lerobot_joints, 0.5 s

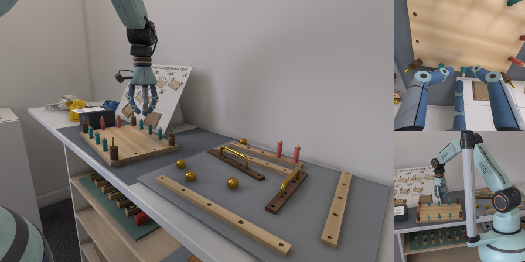R joints -33 34 87 -5 52 -29, 457 308 115, 0 1 -100, 43 90 1, 25, tips 0 -20 146, 18 10 147, -18 10 146. Torso joints 280. Base. Camera 33 -362 284, 69 66 -30, 70 -71 3
{"j1.pos": -33.2, "j2.pos": 34.2, "j3.pos": 86.7, "j4.pos": -4.6, "j5.pos": 52.5, "j6.pos": -28.8, "grip.pos": 18, "thumb_x.pos": 0.0, "thumb_y.pos": -20.5, "thumb_z.pos": 146.1, "index_x.pos": 17.7, "index_y.pos": 10.2, "index_z.pos": 146.8, "middle_x.pos": -17.9, "middle_y.pos": 10.2, "middle_z.pos": 146.3, "t1.pos": 280.0, "forward.pos": 0.0, "left.pos": 0.0, "turn_left.pos": 0.0}

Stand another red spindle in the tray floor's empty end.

{"j1.pos": -20.3, "j2.pos": 33.4, "j3.pos": 87.5, "j4.pos": -3.2, "j5.pos": 51.8, "j6.pos": -39.5, "grip.pos": 18, "thumb_x.pos": 0.0, "thumb_y.pos": -20.3, "thumb_z.pos": 146.1, "index_x.pos": 17.5, "index_y.pos": 10.2, "index_z.pos": 146.7, "middle_x.pos": -18.8, "middle_y.pos": 10.4, "middle_z.pos": 146.3, "t1.pos": 280.0, "forward.pos": -0.2, "left.pos": -0.2, "turn_left.pos": 0.0}
